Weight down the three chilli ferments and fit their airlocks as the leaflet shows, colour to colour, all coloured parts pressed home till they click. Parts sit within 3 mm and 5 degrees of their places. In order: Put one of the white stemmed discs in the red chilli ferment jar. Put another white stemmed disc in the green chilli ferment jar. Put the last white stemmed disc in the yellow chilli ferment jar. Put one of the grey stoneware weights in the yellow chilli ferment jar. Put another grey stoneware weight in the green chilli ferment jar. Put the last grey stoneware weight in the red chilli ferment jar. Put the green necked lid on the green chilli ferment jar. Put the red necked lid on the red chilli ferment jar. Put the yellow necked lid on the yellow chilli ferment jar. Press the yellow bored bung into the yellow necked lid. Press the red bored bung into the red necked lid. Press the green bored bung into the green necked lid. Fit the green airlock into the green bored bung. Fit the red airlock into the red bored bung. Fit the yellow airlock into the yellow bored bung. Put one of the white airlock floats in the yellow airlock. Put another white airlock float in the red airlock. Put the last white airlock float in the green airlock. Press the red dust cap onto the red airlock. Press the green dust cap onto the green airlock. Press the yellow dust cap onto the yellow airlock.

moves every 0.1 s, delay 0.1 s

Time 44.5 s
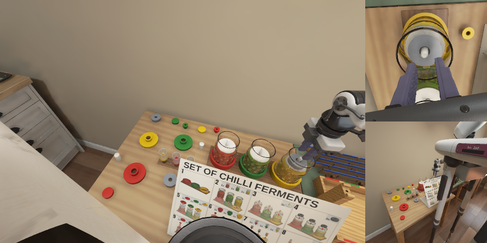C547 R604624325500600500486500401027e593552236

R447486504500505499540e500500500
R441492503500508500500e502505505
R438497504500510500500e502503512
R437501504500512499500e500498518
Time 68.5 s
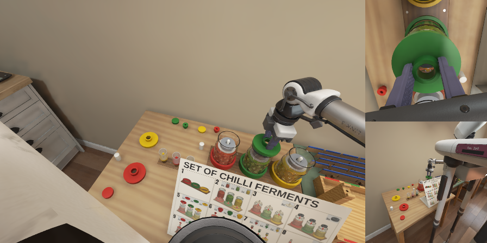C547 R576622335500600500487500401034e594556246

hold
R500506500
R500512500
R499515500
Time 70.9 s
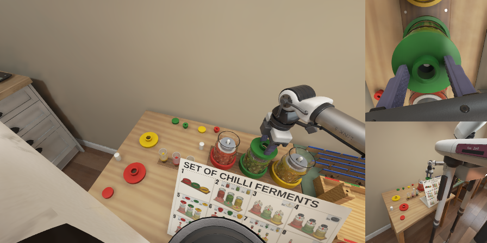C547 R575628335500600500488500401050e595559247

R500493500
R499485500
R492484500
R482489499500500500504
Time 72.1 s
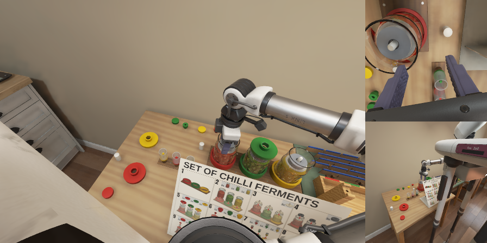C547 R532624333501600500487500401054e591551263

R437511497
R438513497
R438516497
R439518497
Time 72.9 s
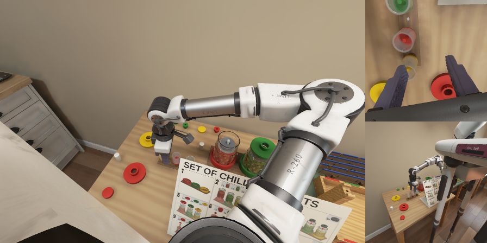C547 R480638330501600499488500401054e567552306

R442527497
R444529496500499501500
R450528496
R458526497
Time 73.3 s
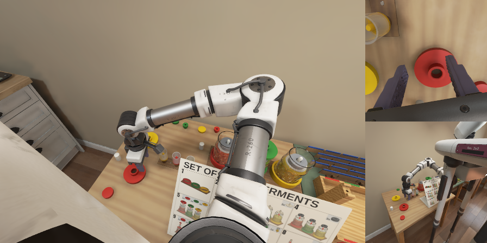C547 R457649329500600499490500401054e545560324

R469521498
R480517499
R490510499
hold
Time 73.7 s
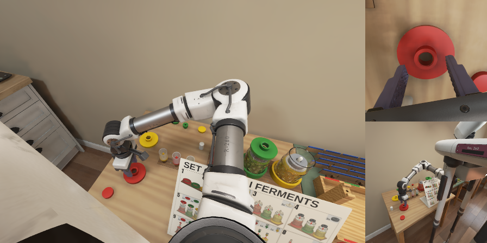C547 R445658328500600500490500401054e530567331

hold
hold
R503508500
R505516500
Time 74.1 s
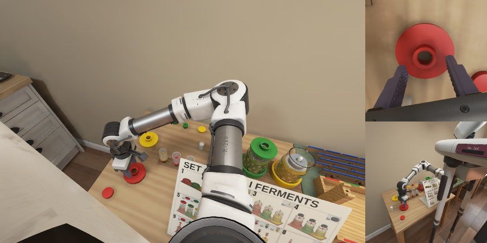C547 R445658328500600500490500401054e530568331

R504519500
R501516501500500500460
R500510500500500500460
R500504500500500500460
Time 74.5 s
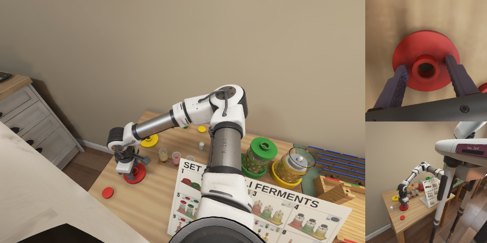C547 R446666328500600500490500401054e530572331

hold
hold
R500500500500500500461
hold
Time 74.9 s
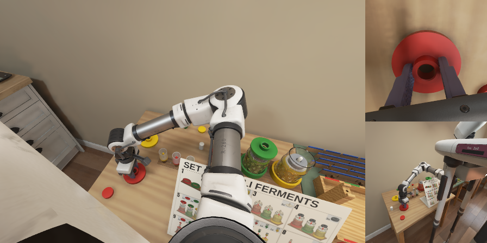C547 R446666328500600500490500401035e530572332

hold
R501498500
R502488500
R505475500
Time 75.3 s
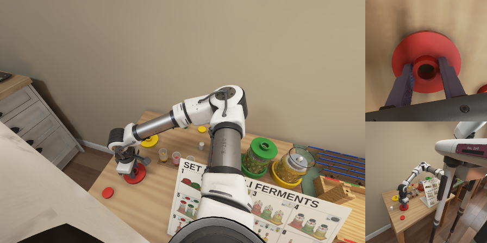C547 R446665328500600500490500401035e530572331

R517462500
R530454499
R542453499
R549457500
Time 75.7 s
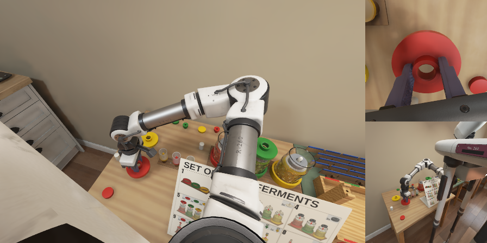C547 R455649328500600500490500401035e539562327

R555461502500501499500
R558464503
R559468504e552487452
R561472506
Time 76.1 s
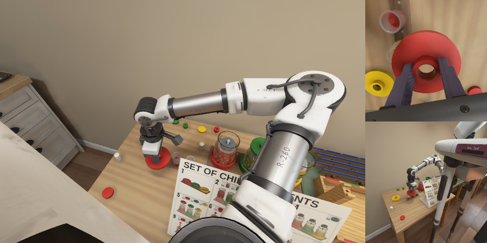C547 R478632329500600501489501401035e561551311

R563477509499501500500
R564480511
R564484514
R564488516
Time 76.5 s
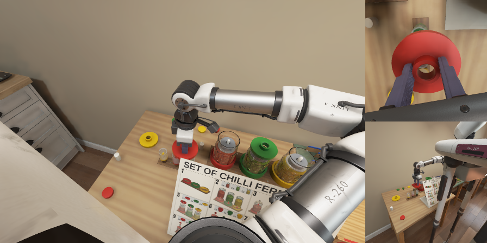C547 R504623333499600500488500401035e579549289

R564492518500501499500
R563495519
R558499518
R550503517
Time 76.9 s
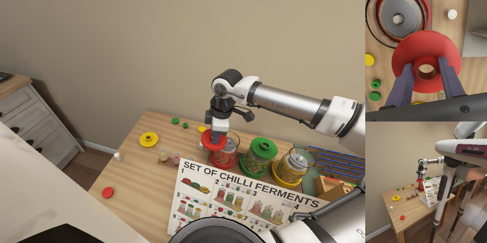C547 R530620340499600500487500401035e588551272

R536506513
R523507509
R511505504
hold
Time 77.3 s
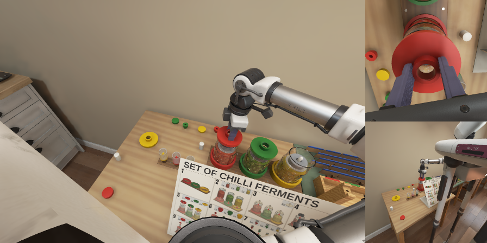C547 R544622345500600500487500401035e591555267

hold
hold
hold
R499506501
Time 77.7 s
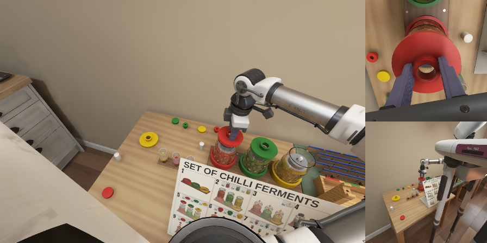C547 R545622345500600500487500401035e591555267

R499512501
R500514500
R500513500
R500512500
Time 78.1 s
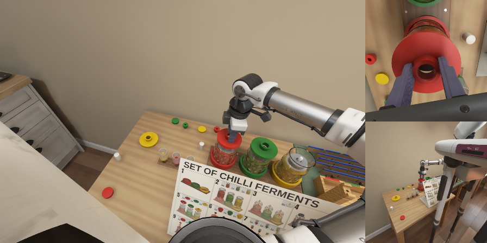C547 R544627345500600500487500401035e591557268

R500510500
R500509500
hold
R500505500
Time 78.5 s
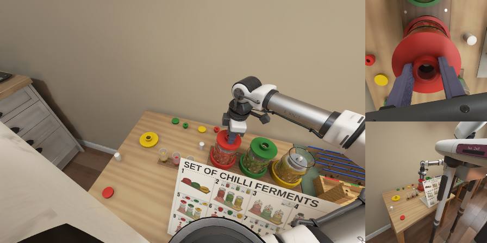C547 R544628345500600500487500401035e592558269

R500502500
R500501500
hold
hold
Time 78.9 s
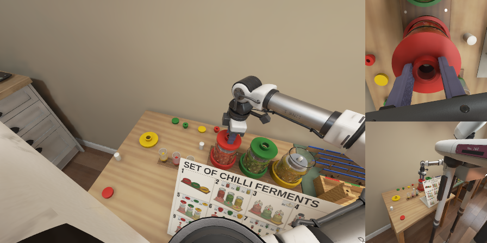C547 R544628345500600500487500401035e591558268

R500501500500500500515
hold
hold
hold
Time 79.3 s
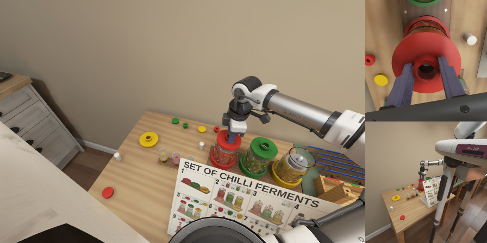C547 R544628345500600500487500401040e591558268

hold
hold
R500496500
R500487500
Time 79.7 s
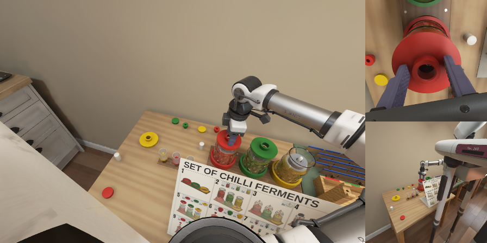C547 R544628345500600500487500401050e591558268

R495484501
R485489503
R470499506
R456506510
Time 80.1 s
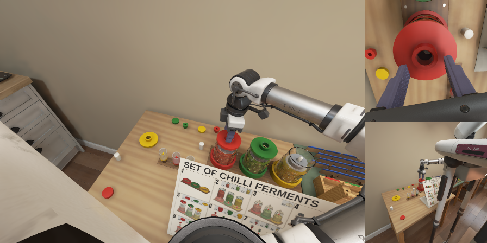C547 R540623346500600500487500401050e590555269

R446512513
R441516515
R439519516500500500504
R439520517
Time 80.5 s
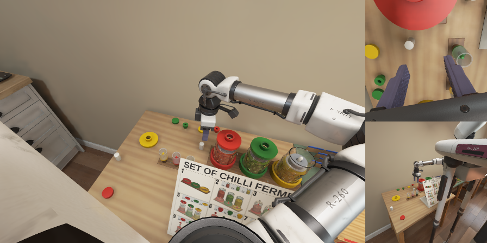C547 R517628351500600500487500401050e583556286

R440521518
R441523519
R442524520
R443525521
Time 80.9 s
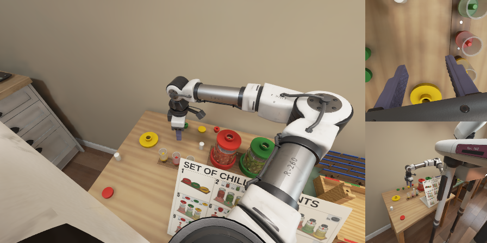C547 R492638359501600499487500401054e568560308

R444525522501499501500
R444527523
R448526522
R455525520
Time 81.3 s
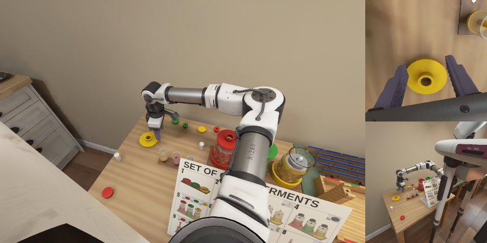C547 R469649368500600500488500401054e548568324

R466522516
R477518511
R488511507
R496505503
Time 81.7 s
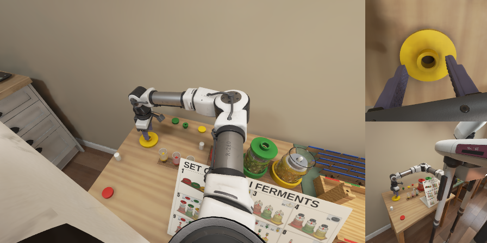C547 R455658374500600500488500401054e533575331

hold
hold
hold
hold
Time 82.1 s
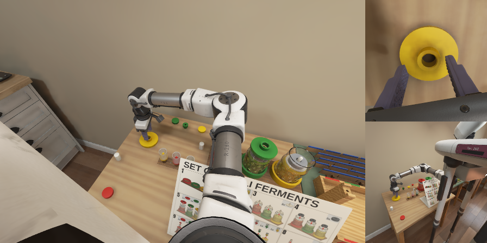C547 R455658374500600500488500401054e531576331

R499508498
R499517496
R499520497
R500516499500499500460
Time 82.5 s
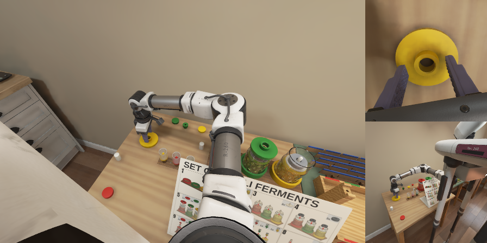C547 R455663373500600500488500401054e531578331

R500510500500499500460
R500503500500500500460
hold
hold
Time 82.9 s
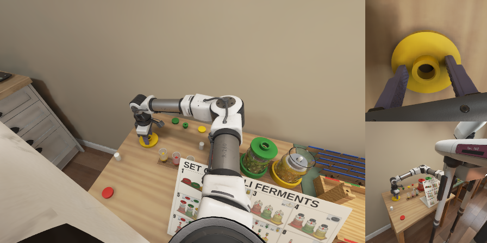C547 R455666373500600500489500401045e531580331

R500500501500500500462
hold
R500500500
R501498499
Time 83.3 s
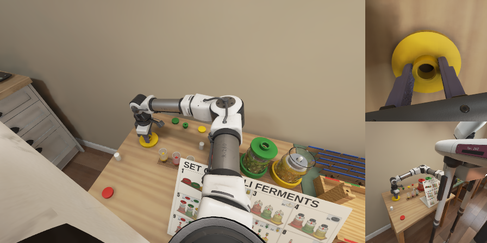C547 R455666373500600500489500401034e530580332

R503490499
R506479497
R517468492
R529462486
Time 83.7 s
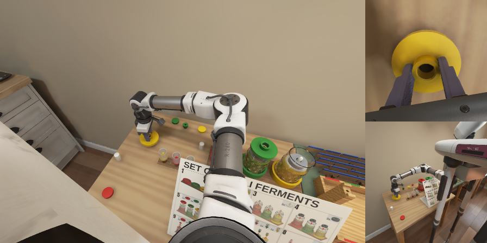C547 R457660372500600500489500401034e533578331

R539459483
R544460480
R547462479
R549464478
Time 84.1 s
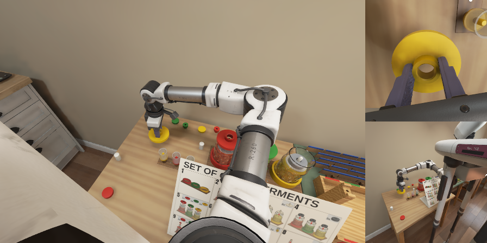C547 R473643365500600501489501401034e549567323

R551465479
R552467479
R553470478
R554472478
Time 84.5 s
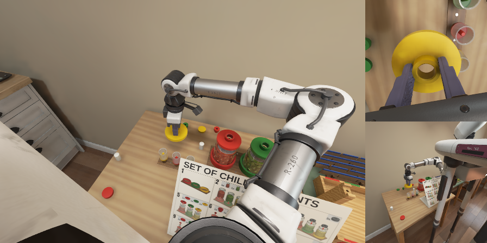C547 R494629356500600501489501401034e567557308

R556474479
R557476480
R558479480499501500500
R559482480
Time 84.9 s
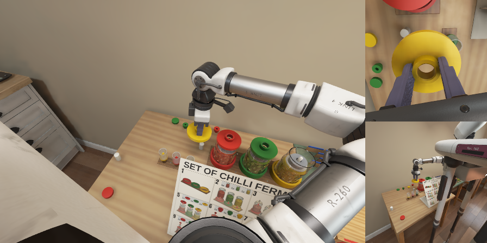C547 R517618347500600501489500401034e581552287

R560486481
R561489482
R561492482
R562495483500501499500
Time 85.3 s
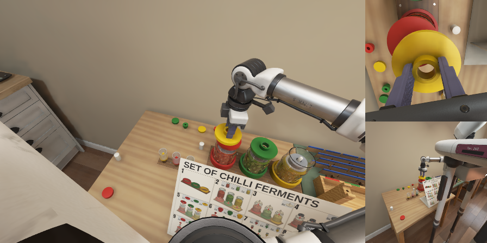C547 R543612339499600500488500401034e590551265

R562498484
R562501484
R563505486
R563507486
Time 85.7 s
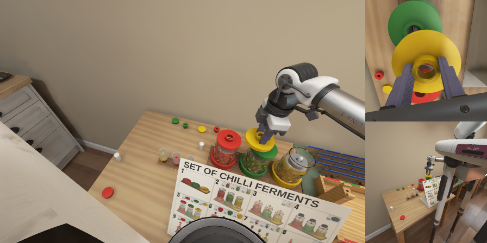C547 R569612333499600501487501401034e594555247

R562510487
R560513488
R554515489
R545515491
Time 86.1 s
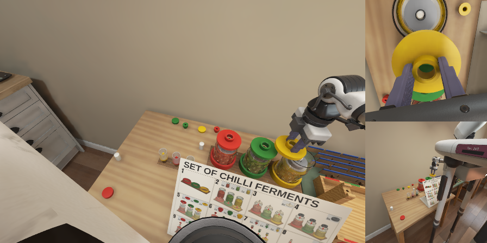C547 R594617327499600500487500401034e595560237

R532513495
R520511497
R510506499
hold
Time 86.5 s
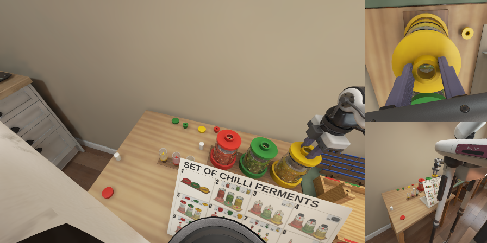C547 R607622325500600500487500401034e595564235

hold
R499500500
R499501500499500500500
R500506500
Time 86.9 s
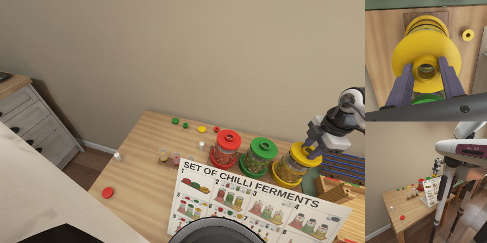C547 R607622325500600500487500401034e595564235

R500512500
R500514500
R499513500
R500512500
